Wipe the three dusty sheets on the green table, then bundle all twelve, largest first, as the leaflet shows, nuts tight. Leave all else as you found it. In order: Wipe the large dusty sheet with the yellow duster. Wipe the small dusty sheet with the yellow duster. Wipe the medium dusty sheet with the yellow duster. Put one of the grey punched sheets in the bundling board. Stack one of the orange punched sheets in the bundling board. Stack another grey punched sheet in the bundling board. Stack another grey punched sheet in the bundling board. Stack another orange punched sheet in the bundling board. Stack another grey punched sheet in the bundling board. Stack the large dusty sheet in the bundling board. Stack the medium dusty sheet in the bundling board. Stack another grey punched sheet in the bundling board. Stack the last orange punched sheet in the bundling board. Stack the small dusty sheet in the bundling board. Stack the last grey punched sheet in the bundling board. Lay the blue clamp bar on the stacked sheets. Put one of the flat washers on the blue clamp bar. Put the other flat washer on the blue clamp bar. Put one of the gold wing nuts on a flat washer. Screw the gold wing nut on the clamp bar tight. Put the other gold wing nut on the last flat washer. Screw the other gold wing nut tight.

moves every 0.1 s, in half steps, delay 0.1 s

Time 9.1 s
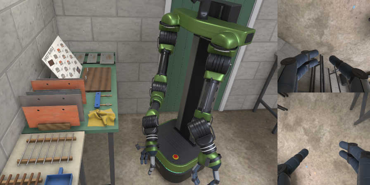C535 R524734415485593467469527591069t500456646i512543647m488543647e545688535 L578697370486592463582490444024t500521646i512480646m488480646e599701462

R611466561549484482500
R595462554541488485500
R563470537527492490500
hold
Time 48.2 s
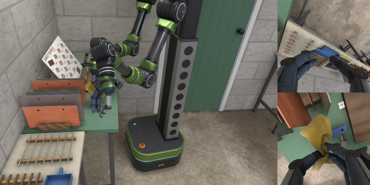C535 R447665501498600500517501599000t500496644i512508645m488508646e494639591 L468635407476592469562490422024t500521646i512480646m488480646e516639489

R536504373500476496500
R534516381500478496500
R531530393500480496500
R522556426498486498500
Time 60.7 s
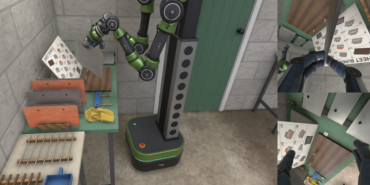C535 R419653633477592469575537554126t500425645i512574646m488574647e514652633 L432623546454573550427500432000t500508644i512496645m488496645e523649526

L544550601496544500500
L548546594496546500500
L549538582496546498500
L552532574496546498500
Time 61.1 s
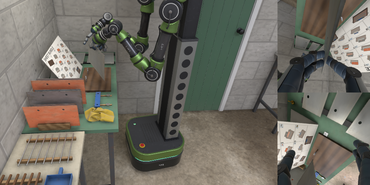C535 R419653633477592469575537554126t500425645i512574646m488574647e514652633 L440632564468575558412499453000t500508644i512496645m488496645e532651527

L553524564494546499500
L553522556494546499500t500470480
L544536547496538498500
L533556539498528498500
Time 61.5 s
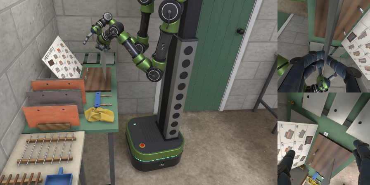C535 R419653634477592469575537554126t500425645i512574646m488574647e514652633 L449638575486578561402499478000t500508644i512496645m488496645e536652528

L521568530500516498500
L510566519500508500500
L505544510
hold
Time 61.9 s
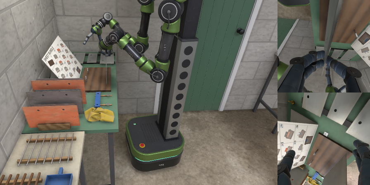C535 R419653634477592469575537554126t500425645i512574646m488574647e514652633 L452650581493579561401500488000t500508644i512496645m488496645e542652526

hold
hold
hold
hold
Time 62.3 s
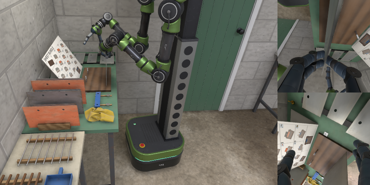C535 R419653633477592469575537554126t500425645i512574646m488574647e514652633 L452651581493579561401500488000t500508644i512496645m488496645e544652526

hold
hold
L504494496
hold
hold
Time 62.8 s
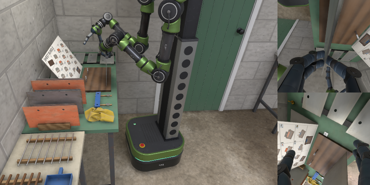C535 R419653633477592469575537554126t500425645i512574646m488574647e514652633 L452651581493579561401500488000t500508644i512496645m488496645e544652526

hold
L503502492500504496500
L501508484499508492500
L483510483501508482500
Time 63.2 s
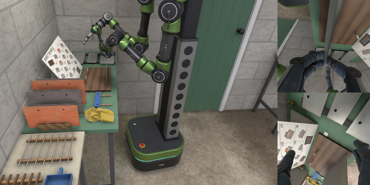C535 R419653633477592469575537554126t500425645i512574646m488574647e514652633 L452651581493579561401500488000t500508644i512496645m488496645e543652526

L461506485502504474500
L439504489503498464500
L427510490501494460500
L423518490500492456500
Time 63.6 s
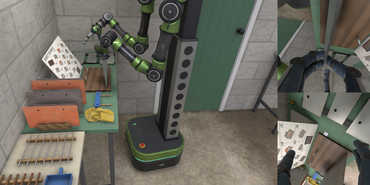C535 R419653633476592469575537554126t500425645i512574646m488574647e514652633 L447654578506578562401514492000t500508644i512496645m488496645e533651528

L421526488498490456500
L423534488498488456500
L423544490497486458500
L427552490493484458500
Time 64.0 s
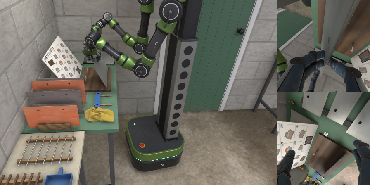C535 R419653634477592469575537554126t500425645i512574646m488574647e514652633 L433658577524574563409540487000t500508644i512496645m488496645e513646530

L429560492491484459500
L435568493487486461500
L441572495487486463500
L453566496485488469500
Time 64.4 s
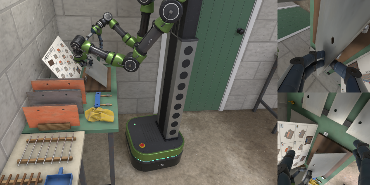C535 R419653633477592469575537554126t500425645i512574646m488574647e514652633 L420668576537569562424561478000t500509645i512496644m488496644e497637532

L466556497486490475500
L482534497491494487500
L492514497
hold
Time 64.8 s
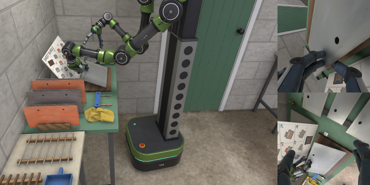C535 R419653634477592469575537554126t500425645i512574646m488574647e514652633 L413678575546566560438572469000t500510645i512496644m488497644e485628534

hold
hold
hold
hold
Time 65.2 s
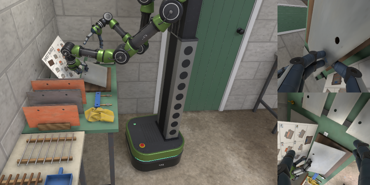C535 R419653634477592469575537554126t500425645i512574646m488574647e514652633 L413679575546566560438572469000t500510645i512496644m488497644e484627534

L502500496498498500500
L503502492t500467478i500521488m500520489
L505506488498498498500
L505506488500498496500
L505508490500498496500
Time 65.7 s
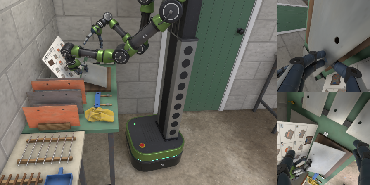C535 R419653634477592469575537554126t500425645i512574646m488574647e514652633 L413679574547565560440573468000t500510645i512496644m488496644e484627534

L503512494500498494500
L503514494
L504518496498500494500
L504520496498500494500
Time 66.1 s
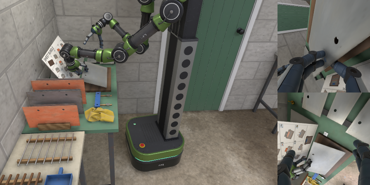C535 R419653634476592469575537554126t500425645i512574646m488574647e514652633 L413680574549562561443576468000t500509645i512495645m488495645e482625533

L506522496497500492500i500523487m500523487
hold
hold
hold
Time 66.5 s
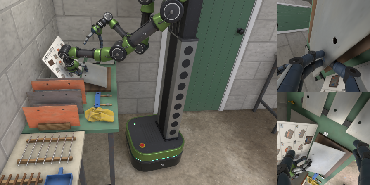C535 R419653634476592469575538554126t500425645i512574646m488574647e514652633 L413680574551560562446578469000t500507645i512494645m488493645e479622533

hold
L508512495494500504500
L508506495495500508500
L508500495495500512500
L508496495495500512500
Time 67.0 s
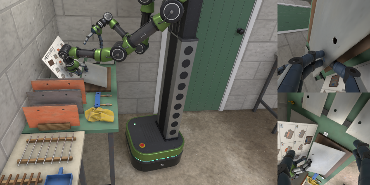C535 R419653634477592469575537554126t500425645i512574646m488574647e514652633 L413680574550561561444577469000t500507645i512494645m488493645e480623533

L506496496
L504496498497500506500
L504498498i500523488m500522488
hold
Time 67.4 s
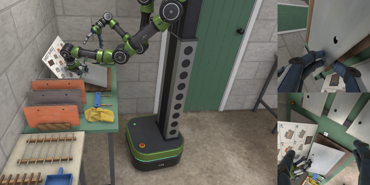C535 R419653633477592469575537554126t500425645i512574646m488574647e514652633 L413680573547564560441574468000t500509645i512494645m488495644e483627533

hold
L504502500
L504506500500500500500
L504510500500500498500
L504512500500500496500
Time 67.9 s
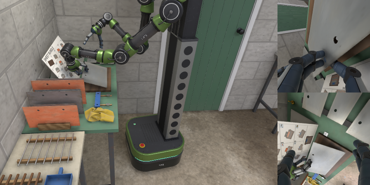C535 R419653634477592469575537554126t500425645i512574646m488574647e514652633 L413680573547564560441574468000t500509645i512494645m488495644e483627533

L504516500498500496500
L504518500498500494500
L504520500498500494500
L504522500498500494500
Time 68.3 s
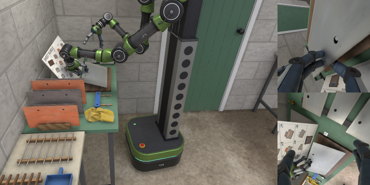C535 R419653633476592469575537554126t500425645i512574646m488574647e514652633 L413680573549562561443576468000t500508645i512494645m488494644e481624533

hold
hold
hold
hold
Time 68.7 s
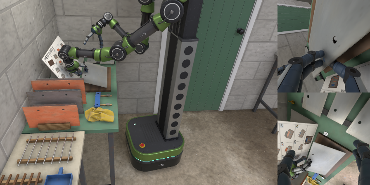C535 R419653633476592469575537554126t500425645i512574646m488574647e514652633 L413681573551560561445578469000t500507645i512493645m488493644e479622533

L506514501496500504500
L506508501495500508500
L506502501495500512500
L506496500495498514500
L506496500
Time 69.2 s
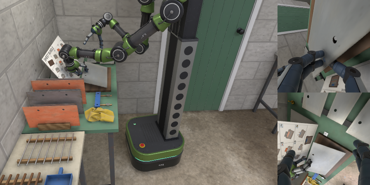C535 R419653633477592469575537554126t500425645i512574646m488574647e514652633 L413680573550562561443576469000t500507645i512493645m488493644e481624533

hold
hold
hold
L502504500498500502500
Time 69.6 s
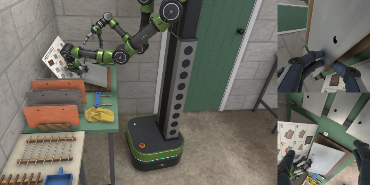C535 R419653634477592469575537554126t500425645i512574646m488574647e514652633 L413680573547564560440574468000t500508645i512494645m488494644e483627533

L502508500498502500500
L502512500
L502514500500500498500
L504516500500500496500
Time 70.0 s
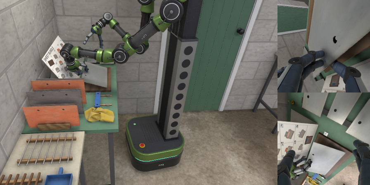C535 R419653634476592469575537554126t500425645i512574646m488574647e514652633 L413680573548564560441574469000t500508645i512494645m488494644e482626533

L504518500500500494500
L504520500498500494500
L500508500
L502502500498498500500
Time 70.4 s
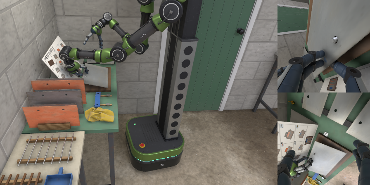C535 R418653633477592469575537554126t500425645i512574646m488574647e514652633 L414683573552561560445577469000t500509645i512494645m488495644e480624533

hold
hold
hold
L504508500500500502500t500475485i500517492m500516492
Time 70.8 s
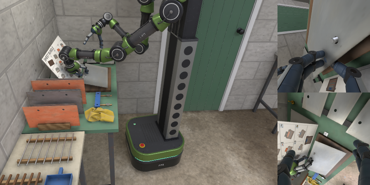C535 R419653634477592469575537554126t500425645i512574646m488574647e514652633 L414683573552561560446578468000t500509645i512494645m488495644e479623534

L506512501t500491496i500506498m500506498
L508518501t500501500i500499500m500499500
L506516501499500506500t500501499i500498500m500497500
L500512500499500512500t500502499i500496500m500495500
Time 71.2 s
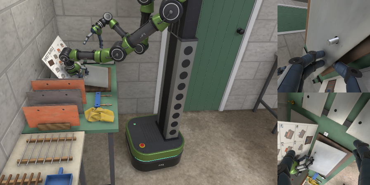C535 R419653633477592469575537554126t500425645i512574646m488574647e514652633 L414686573552561560446578469001t500513646i512495644m488496644e479623534

L492506497498500520500t500502499i500495501m500494501
L483502493496500526500t500509499i500487501m500487502
L479494490496500530500t500508499i500488502m500488502
L483462491496500524500t500507498i500490501m500490501
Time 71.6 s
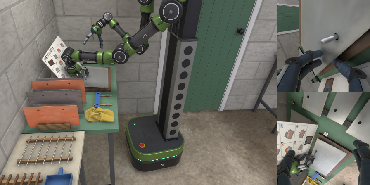C535 R419653634477592469575537554126t500425645i512574646m488574647e514652633 L412688573545567559437571467018t500521646i512486645m488486645e483626534

L491430491497498516500t500504499m500495501
L496408478495490512500t500501500m500497501
L499406458493482513500t500498501
L499422438489472515500m500499500
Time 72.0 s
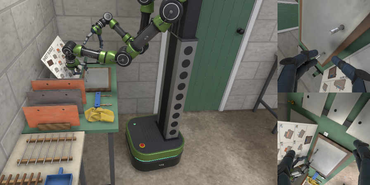C535 R419653634477592469575537554126t500425645i512574646m488574647e514652633 L410678571536572559431563465030t500526645i512479646m488479646e487630533

L498440426487466515500
L497454420485462517500t500499500
L497460420483462517500t500499500i500499500
L497462420484462519500
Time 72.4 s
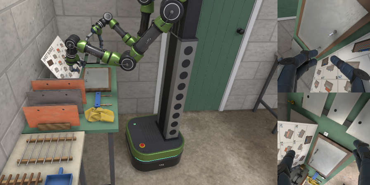C535 R419653633477592469575537554126t500425645i512574646m488574647e514652633 L408666558515580558434552445028t500524646i512479646m488478647e493635529

L498462422484462519500
L495460420484460519500
L495460420484460519500
L496462422483462517500
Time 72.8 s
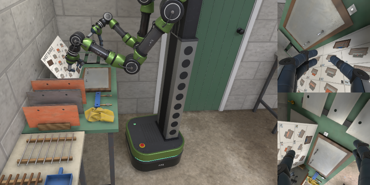C535 R419653634477592469575537554126t500425645i512574646m488574647e514652633 L406660544492586550444538426028t500523646i512478646m488478647e499639526

L496462422484462519500
L496462422484462519500
L496462422484460519500
L496460422484460519500
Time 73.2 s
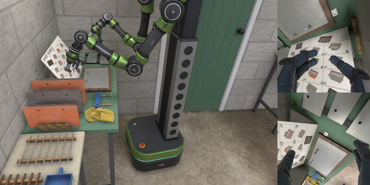C535 R419653633477592469575537554126t500425645i512574646m488574647e514652633 L405653531472588538459525412028t500523646i512478646m488478647e503641525

L496462422484460519500
L496462422484462519500
L494462424484462519500
L494462424484462519500
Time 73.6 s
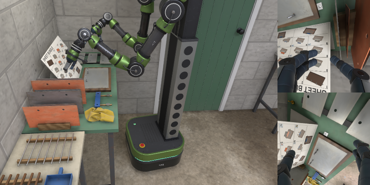C535 R419653633477592469575537554126t500425645i512574646m488574647e514652633 L403648519457587523477514404028t500523646i512478646m488478647e505642524

L494464424484460519500
L496466422484460519500
L494474426484462519500
L496504446487472513500
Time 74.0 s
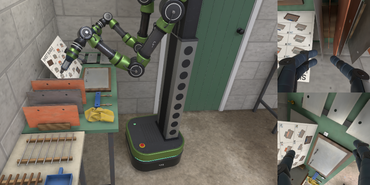C535 R419653633477592469575537554126t500425645i512574646m488574647e514652633 L401641503443582501501502400028t500523646i512478646m488478647e505642523

L500534470493484509500
L501538488
hold
hold
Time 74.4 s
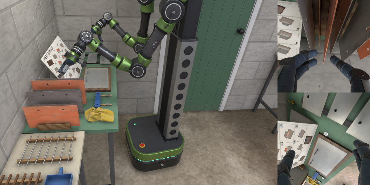C535 R419653633477592469575537554126t500425645i512574646m488574647e514652633 L400645498439579492511498401028t500523646i512478646m488478647e507644523

L502500500
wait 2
L496516496t500495500i500504500m500505500
L489532491
L483546487t500495500i500504500m500505500
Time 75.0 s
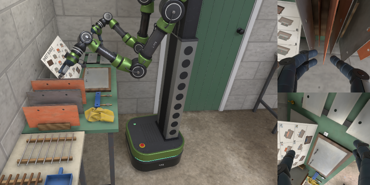C535 R419653633477592469575537554126t500425645i512574646m488574647e514652633 L400645498439579491511498401028t500523646i512478646m488478647e508644523

L481548486t500496500i500504500m500504500
L481548488498500500500t500497499i500501500m500502499
L483544487t500491497i500506499m500507498
L489530493t500498499i500501500m500501500
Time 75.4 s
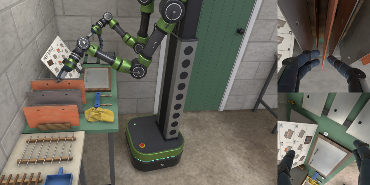C535 R419653633477592469575537554126t500425645i512574646m488574647e514652633 L397654495439579491511498401016t500516645i512483646m488484646e508644522

Lt500494498i500505499m500504499
Lt500504502i500500501m500498501
Lm500498501
hold
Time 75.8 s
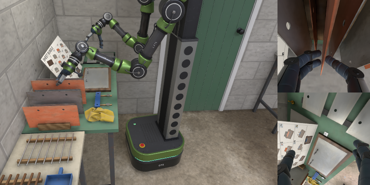C535 R419653633477592469575537554126t500425645i512574646m488574647e514652633 L395658494439579491511497401007t500511644i512486646m488488646e508644522

hold
Lt500495500i500505500m500505500
Lm500505500
Lt500495500i500506500m500505500
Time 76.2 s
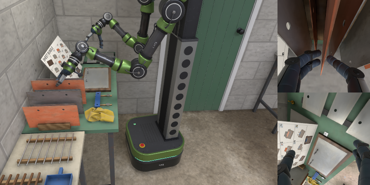C535 R419653633477592469575537554126t500425645i512574646m488574647e514652633 L395658494439579491511497401009t500513646i512487647m488487647e508644522

Lt500495500i500506500m500505500
Lt500495500i500506500m500505500
Lt500495500m500505500
L502498498t500488494i500510495m500509496
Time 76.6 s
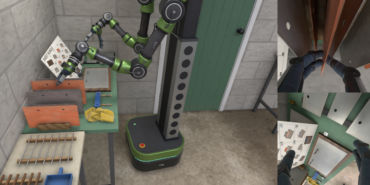C535 R419653633477592469575537554126t500425645i512574646m488574647e514652633 L395658494439579491511497401000t500509646i512492648m488492647e508644522

Lt500476485i500519489m500518490
L502484498t500468476i500526483m500525484
L502460500t500470478i500526484
L504428500t500470478i500527484m500526485
L510402501t500470479
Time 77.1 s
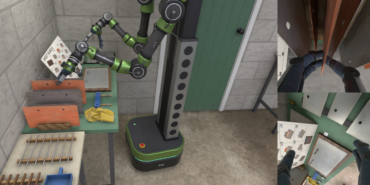C535 R419653633477592469575537554126t500425645i512574646m488574647e514652633 L395657494439579491511497401000t500506644i512493646m488494646e508644522

L525386506500504502500
L539378513500508504500
L554376520502512506500
L562378523502514506500
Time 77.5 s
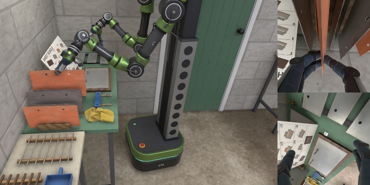C535 R419653633477592469575537554126t500425645i512574646m488574647e514652633 L398639495438578492509497400000t500506644i512493646m488494646e504642522

L568380526503516508500
L569382528503518508500
L569386538503522508500
L568394551501528510500
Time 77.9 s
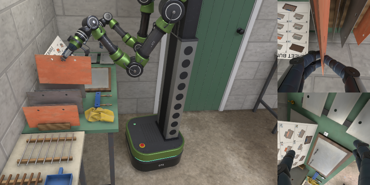C535 R419653633477592469575537554126t500425645i512574646m488574647e514652633 L408619499435576499501499400000t500506644i512493646m488494646e503641521

L566412569501534510500
L559436583499540510500
L548466594499544510500
L534498600497546508500
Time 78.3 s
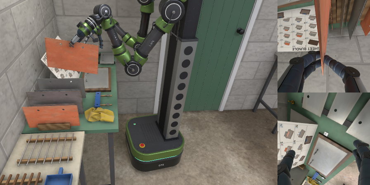C535 R419653633477592469575537554126t500425645i512574646m488574647e514652633 L418605508432573509486499401000t500506644i512493646m488494646e501640523

L524528600497548506500
L516550599496548504500
L512566597496548502500
L512574595496548502500
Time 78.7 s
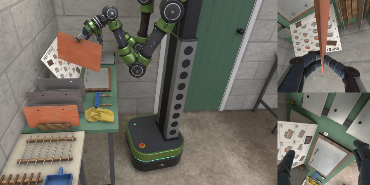C535 R419653633477592469575537554126t500425645i512574646m488574647e514652633 L423606525434570526460496409000t500506644i512493646m488494646e509644526

L514580593496548500500
L518580591496548498500
L521578587496546498500
L527574582496546496500
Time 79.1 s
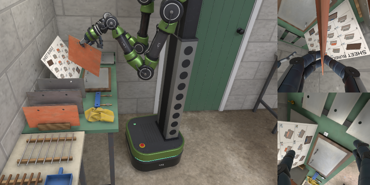C535 R419653633477592469575537554126t500425645i512574646m488574647e514652633 L425621544445571543433493426000t500506644i512493646m488494646e522649527

L535566577496546496500
L542558573496548494500
L550548568496548494500
L557536563495546492500
